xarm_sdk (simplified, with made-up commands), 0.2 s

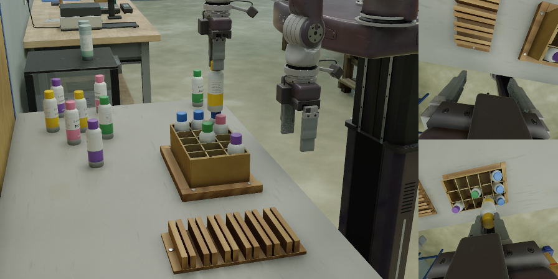R 336 -103 278, 1 -2 -100, -16 -99 1, 27. L 303 238 196, 1 0 -100, -15 -99 0, 94. Base. Camera 906 1162 625, -37 -85 -37, -92 40 0
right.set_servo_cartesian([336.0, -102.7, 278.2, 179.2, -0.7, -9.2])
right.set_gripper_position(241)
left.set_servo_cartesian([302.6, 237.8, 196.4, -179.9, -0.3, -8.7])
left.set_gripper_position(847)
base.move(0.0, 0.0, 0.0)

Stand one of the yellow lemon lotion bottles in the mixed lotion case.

right.set_servo_cartesian([337.2, -47.7, 273.5, 180.2, -0.5, -9.2])
right.set_gripper_position(0)
left.set_servo_cartesian([302.4, 237.7, 196.1, -179.9, -0.3, -8.7])
base.move(-0.1, 0.0, 0.0)
